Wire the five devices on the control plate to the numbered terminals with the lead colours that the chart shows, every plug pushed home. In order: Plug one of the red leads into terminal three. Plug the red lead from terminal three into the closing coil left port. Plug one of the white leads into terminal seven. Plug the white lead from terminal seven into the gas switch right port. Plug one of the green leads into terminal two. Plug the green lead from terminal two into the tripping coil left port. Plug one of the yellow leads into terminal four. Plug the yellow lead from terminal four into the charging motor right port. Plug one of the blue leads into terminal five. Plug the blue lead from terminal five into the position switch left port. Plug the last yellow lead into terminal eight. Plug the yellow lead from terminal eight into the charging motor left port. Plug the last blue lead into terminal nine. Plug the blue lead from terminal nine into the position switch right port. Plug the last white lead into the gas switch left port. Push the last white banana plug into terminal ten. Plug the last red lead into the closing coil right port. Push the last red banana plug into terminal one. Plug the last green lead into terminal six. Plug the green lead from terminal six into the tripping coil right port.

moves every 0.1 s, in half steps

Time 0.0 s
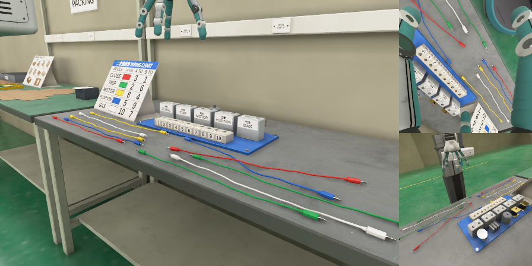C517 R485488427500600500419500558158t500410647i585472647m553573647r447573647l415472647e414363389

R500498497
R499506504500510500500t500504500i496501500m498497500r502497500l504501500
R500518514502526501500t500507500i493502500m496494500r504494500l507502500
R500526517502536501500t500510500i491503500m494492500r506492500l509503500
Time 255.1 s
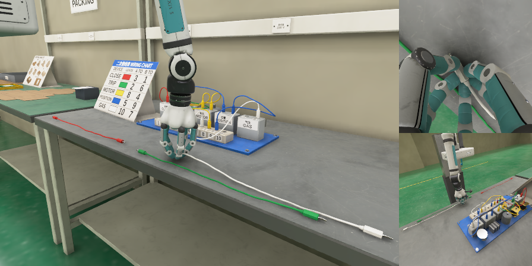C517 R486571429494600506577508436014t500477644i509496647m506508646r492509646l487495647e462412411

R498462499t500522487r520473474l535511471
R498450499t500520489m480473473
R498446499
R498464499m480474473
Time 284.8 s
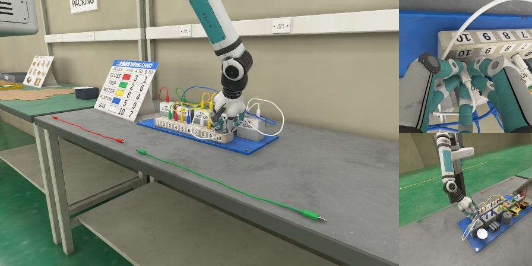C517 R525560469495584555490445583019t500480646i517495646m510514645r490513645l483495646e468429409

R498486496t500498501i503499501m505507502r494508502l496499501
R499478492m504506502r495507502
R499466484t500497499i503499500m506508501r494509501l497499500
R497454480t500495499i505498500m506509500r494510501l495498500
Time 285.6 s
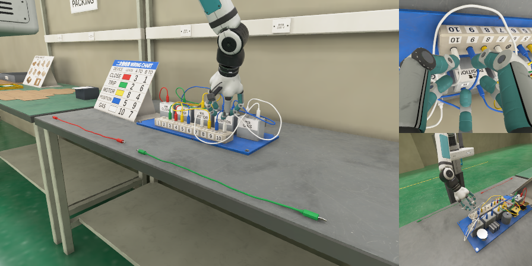C517 R519544462495588547489453588043t500473646i525491647m517523646r480527647l474491647e462410407

R404464493473488500500
R398474498471486499500
R396484502472484497500r501498500
R396492504475482497500r501499500
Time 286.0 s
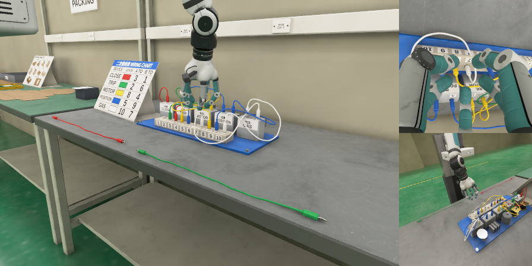C517 R498538461493596528480471594039t500473646i526492647m516522647r483523647l474491647e451396413

R395498506476478495500
R395500506477476494500
R395504509481476492500
R395508509484476491500
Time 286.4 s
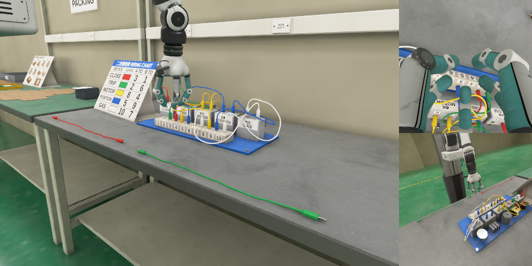C517 R476539462495599511463488592038t500473646i526492647m516522647r484522647l474491647e439389420

R398514508486472492500
R400516510486470492500
R400522510489470492500
R400526510490470493500
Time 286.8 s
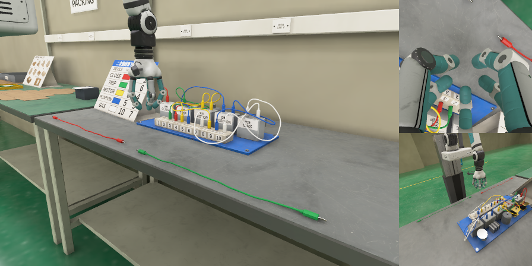C517 R454543464500600501444500583038t500473646i526492647m516522647r484522647l474491647e428388429

R405532509492470494500
R413538509495470494500
R425542508496474495500
R440546504495478497500
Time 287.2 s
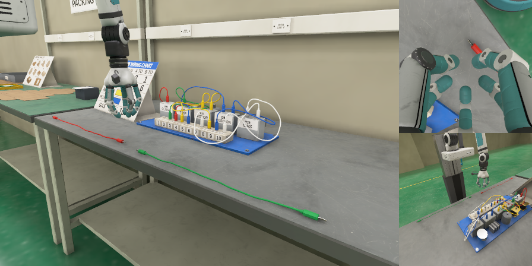C517 R435551467506600496427507568038t500473646i526492647m516522647r484522647l474491647e418392439

R462546502497484498500
R478542499500490500500
R491526499
R497508498500498500500
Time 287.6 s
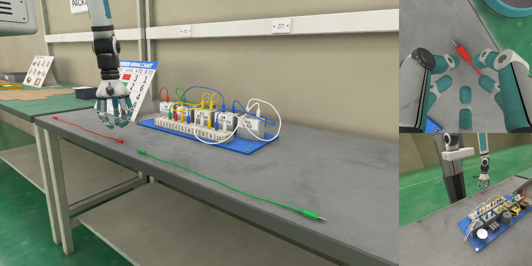C517 R430560467507600495422509562038t500473646i526492647m516522647r484522647l474491647e416399445

hold
hold
hold
hold
R502498497
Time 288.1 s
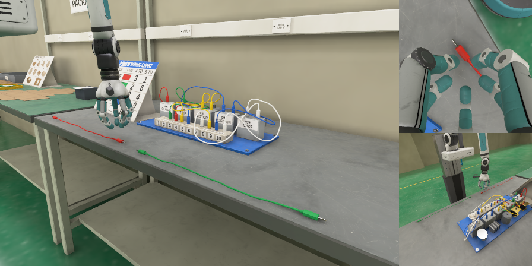C517 R429560467507600495422509562038t500473646i526492647m516522647r484522647l474491647e415399445

R503498495
hold
hold
hold
R505528493
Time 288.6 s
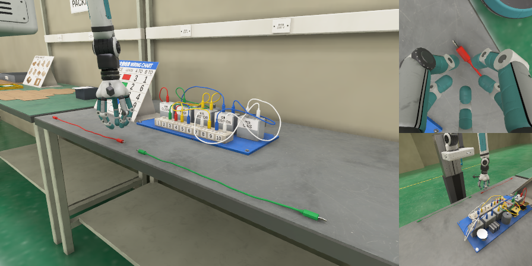C517 R430560467507600495422509562038t500473646i526492647m516522647r484522647l474491647e416399445

R508554489500500503500
R507558490
R504542498
R501528498
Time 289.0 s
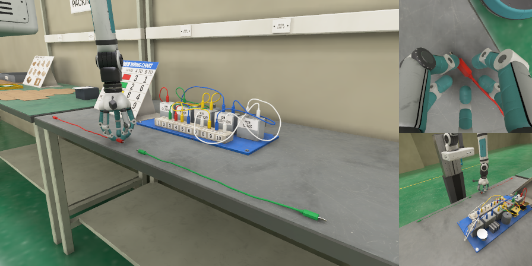C517 R431571466506600495422508562038t500473646i526492647m516522647r484522647l474491647e419408449

R500516497t500501500i498501500m499499500r501498500l501501500
R500510497t500500501i495502500m497496500r503496500l505502500
R498510499t500500501r503496500
Rt500499500i495501500m497496500r503496500l505501500
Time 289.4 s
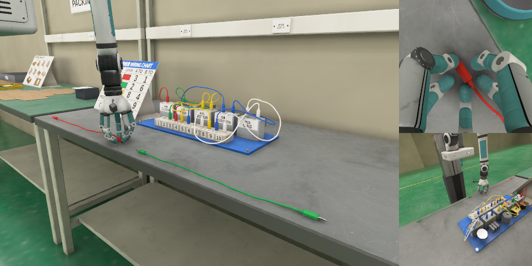C517 R431572466507600494422509562034t500472646i523493647m514519647r486519647l477493647e419410450

Ri495501500m497496500r503495500l505502500
Ri495502500m497496500r503495500l505502500
Rt500500501i495502500m497496500r504496500l505502500
R499508494t500501500i495502500m497496500r504495500l505502500
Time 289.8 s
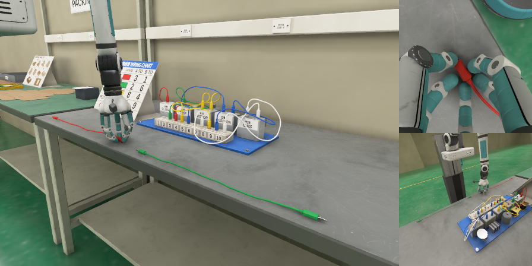C517 R431572467507600495422508562030t500469647i517495647m511515647r488516647l483495647e419410450

R500506493t500501500i495502500m497495500r504495499l505502500
Ri494502500m496495500r504495499l506502500
R499504494i496501499m496495499r504495499l506502499
Ri499500499m500499499r503496500l506502499
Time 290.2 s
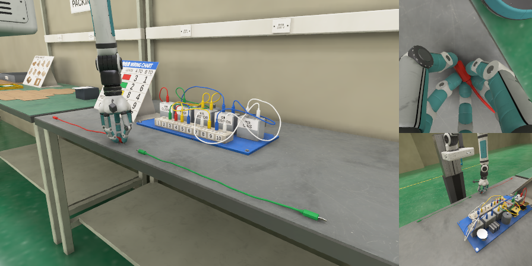C517 R431572466507600495422508562023t500469647i513496648m508511648r492511647l488496648e419410450

R501500496t500506498i490503495m495492495r505494496l509503495
R501496496t500516493i477507485m487482485r512483486l521507485
R501490496t500525487i467511474m480473475r518474475l531510474
R501476496t500526486i465511471m479471472r519473473l533510471
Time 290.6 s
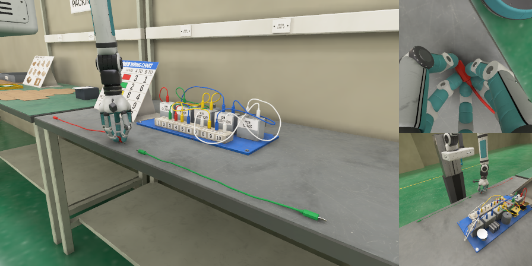C517 R431571466506600495422508562016t500474645i512496647m507509646r494509646l490497647e419409450

R500462497t500522488
R500450497l533511471
R500446497
R501464496
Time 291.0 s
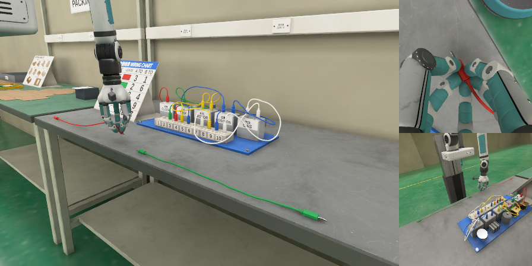C517 R431562466506600495422508562013t500477644i511496647m506508645r494508645l490496647e417401446

hold
hold
hold
hold
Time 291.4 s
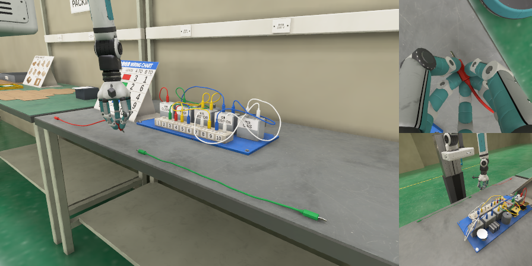C517 R431561466506600495422508562013t500476644i511496647m506508645r494508645l490496647e417399445

R502476501508506499500
R505456506517514500500
R509450511524520500500
R513456517527522500500
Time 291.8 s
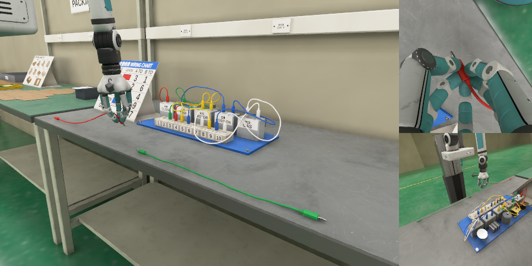C517 R432553468506600505428501569013t500476644i511496647m506508645r494508645l490496647e417393440

R514460522530524499500
R516464526532524500500
R517468527530524502500
R520468531530524502500
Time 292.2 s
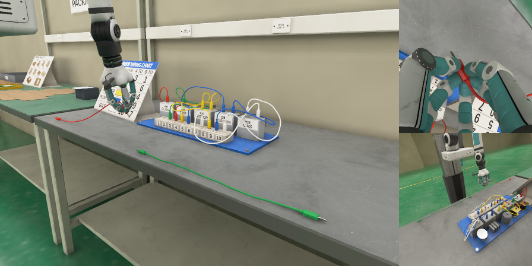C517 R435546474509596526441484579013t500476644i511496647m506508645r494508645l490496647e418387434

R527464544528526503500
R534462556523528502500
R538462567520530502500
R539464572521532505500
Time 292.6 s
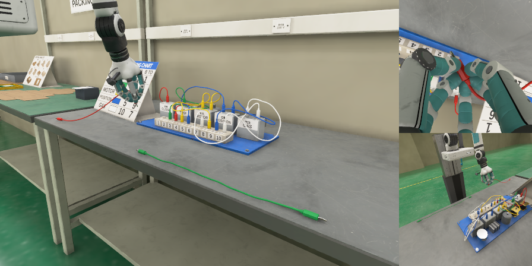C517 R442538487514591540459469586013t500476644i511496647m506508645r494508645l490496647e418385432

R541466573520532507500
R540470571523530506500
R538476567525528506500
R537480561528526505500
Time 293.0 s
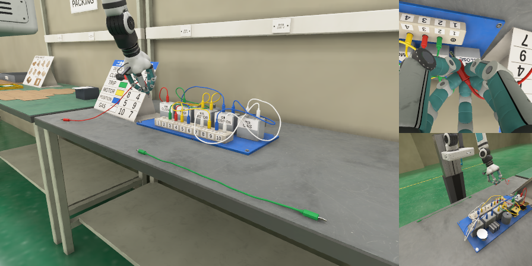C517 R451532503520584550480453586013t500476644i511496647m506508645r494508645l490496647e419387433

R536484560530524507500
R536486560530524507500
R537488561530524507500
R538490564530524507500
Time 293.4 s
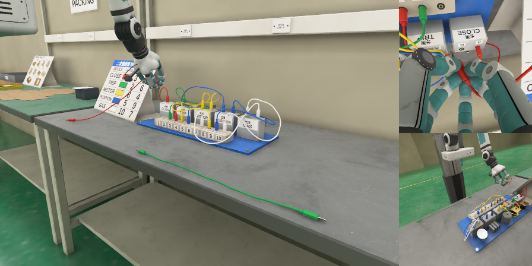C517 R459529518527573563498435576013t500476644i511496647m506508645r494508645l490496647e421392437

R538496564531522508500
R538502564531520508500
R537512561531520508500
R535524557530520509500
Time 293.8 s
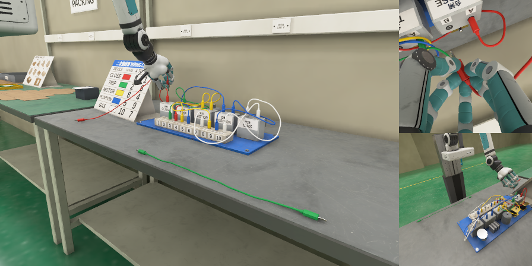C517 R468529532534559573514420558013t500476644i511496647m506508645r494508645l490496647e424402444

R527540544523516509500
R517548527515512506500
R509544511507506505500
R504534501500502503500
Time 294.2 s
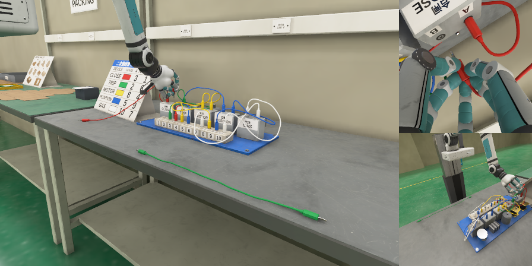C517 R472539540538552576523415547013t500476644i511496647m506508645r494508645l490496647e426415449

R502518497
hold
R500500497
hold
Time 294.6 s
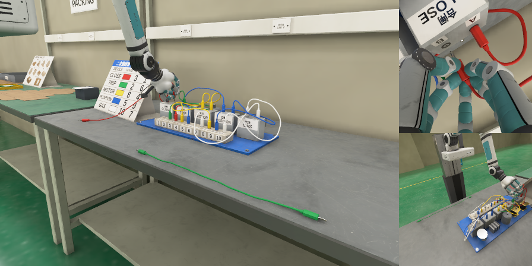C517 R472541540538553576524415547013t500476644i511496647m506508645r494508645l490496647e427418450

R500498497
hold
R501500496502502504500
R499508494505506511500
R501512496505508511500
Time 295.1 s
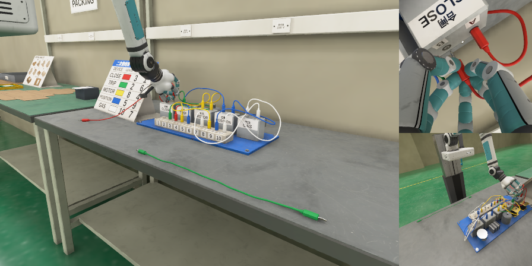C517 R472542540537553576527415546013t500476644i511496647m506508645r494508645l490496647e427418450

R500510497
R500510497
R500510497
R500512497
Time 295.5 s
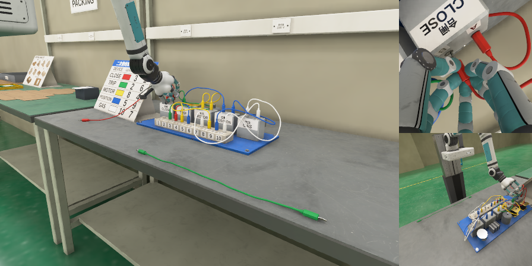C517 R472544540538553576530415544013t500477644i511496647m506509645r494508645l490496647e427420451

hold
hold
R500502497
R500496497498498499500
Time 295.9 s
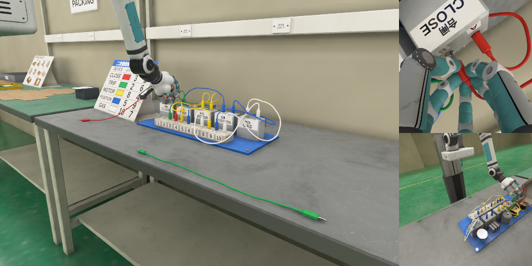C517 R472544540538553576530415544013t500477644i511496647m506509646r494508645l490496647e427420451

R501494496497494490500
R499496494496490485500
R499500494497492488500
R501506496
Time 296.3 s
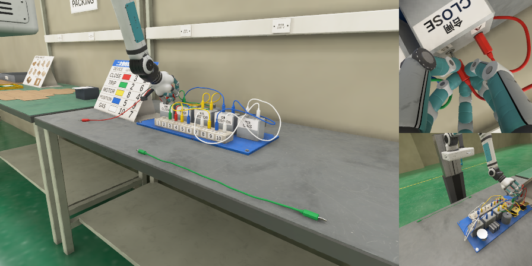C517 R472544540538552577521415548013t500477644i511496647m506508645r494508645l490496647e427420451

R501510498
R500512497
hold
hold
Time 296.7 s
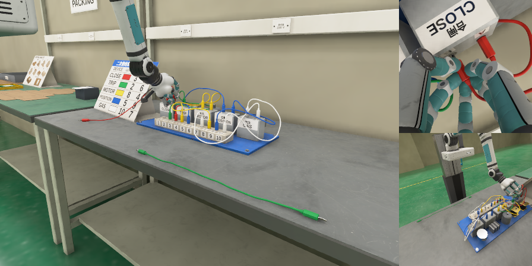C517 R472545540538552577520414548013t500477644i511496647m506508646r494508645l490496647e427421451

hold
R499508494496500502500
R499512494491500506500
R499508494480500510500
R499502494470500515500
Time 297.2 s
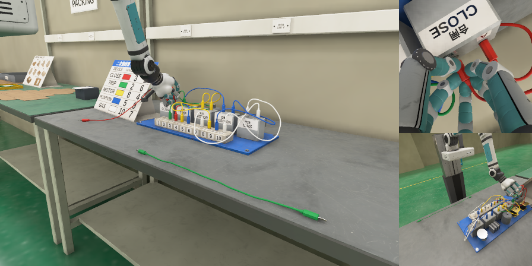C517 R472546540536558573523418553013t500477644i511496647m506508645r494508645l490496647e427420451

R499502494464500519500
R497502493464500519500
R497504493471500513500
R498506496480500510500t500510494m480474474r518476476l533512471
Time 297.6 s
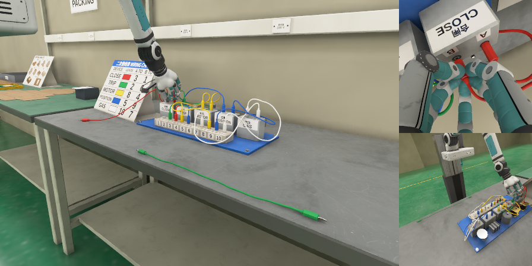C517 R472546540529576558531435569006t500485640i511496647m506507645r494507644l490496647e427416450

R496506495484500508500
R497508490485502507500
R500508490487502505500
R497508490487500505500i465512471
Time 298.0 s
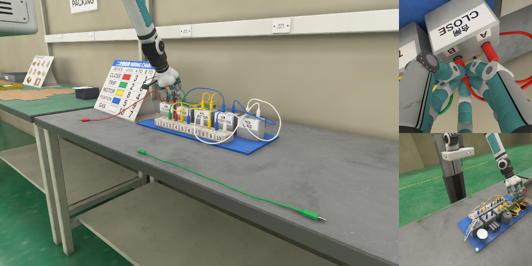C517 R473546540526582551534443574005t500486640i511496647m506507645r494507644l490496647e426416450

R496514492493500503500
R494522491503500500500t500509495
R497530490504500498500l534512471
R497534493503500500500
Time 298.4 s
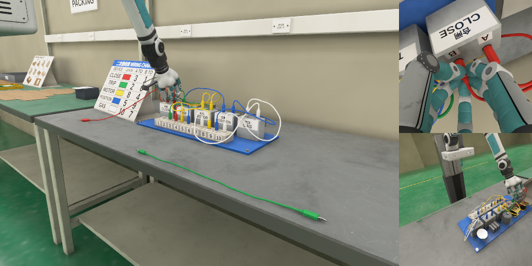C517 R473547540526581552534442574006t500486639i511497647m506507645r494507644l490497647e427418450

R497528493
Rr519475476
Rl534511471
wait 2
R498516496t500506498i472509478m484478480r515480482l528509478
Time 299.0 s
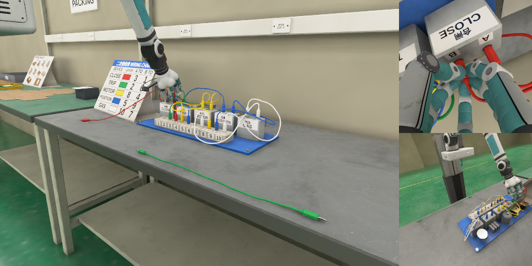C517 R473547540527580553533440573006t500487639i511497647m506508645r494507645l489497647e427418450

R500504497t500500503i489503491m495493493r505494494l511503491
R500500497t500494506i505498498m504506500r496507501l494498498
R500500497t500493506i509497499m506509501r494510502l491497499
R500498497t500492505i509496500m507510502r494510502l490497500
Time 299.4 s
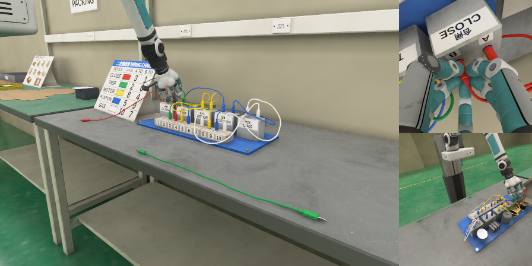C517 R472548540526581552534442574016t500482645i515496645m508511645r491512645l486495645e427417450

R500492497t500495504m506509503r496506502l493498502
R499486494t500499501i502499501m505507502r499502501l498499501
R497480490t500499500i502500501m505507502r499501501l498499501
R493470485t500497499i504499501m506509501r497503500l496499500
